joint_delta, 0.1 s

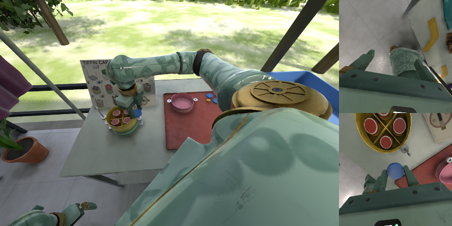R joints 78 47 -76 112 118 -116 84, 439 -209 980, 0 1 -100, 30 -95 -1, 45. L joints 2 5 -9 112 56 -136 61, 343 218 769, 0 0 -100, 0 -100 0, 110. Torso joints 355. Base. Head -50 52. Camera 109 -57 1385, 40 -47 -78, -76 -65 0

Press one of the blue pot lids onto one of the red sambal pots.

R507423497409484502482491 B500500500
